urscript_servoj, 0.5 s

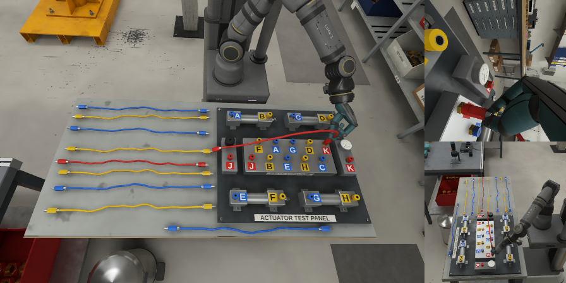R joints -78 15 -29 108 -61 25 31, 449 322 918, 56 -36 -74, 55 83 1, 0, tips 10 33 104, 14 46 105, 6 38 53. Torso joints 429. Base. Camera 755 -112 1482, -44 5 -89, 0 100 5
servoj([-1.3598, 0.2700, -0.5127, 1.8774, -1.0723, 0.4413, 0.5408])
rq_move(255)
set_thumb([0.010, 0.033, 0.104])
set_index([0.014, 0.046, 0.105])
set_middle([0.006, 0.038, 0.053])
set_torso([0.429])
set_base([0.000, 0.000, 0.0000])

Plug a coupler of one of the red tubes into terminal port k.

servoj([-1.3608, 0.2871, -0.5225, 1.8957, -1.0925, 0.4200, 0.5714])
set_thumb([0.015, 0.056, 0.093])
set_index([0.019, 0.022, 0.093])
set_middle([0.006, 0.038, 0.052])
set_base([0.000, 0.000, 0.0001])
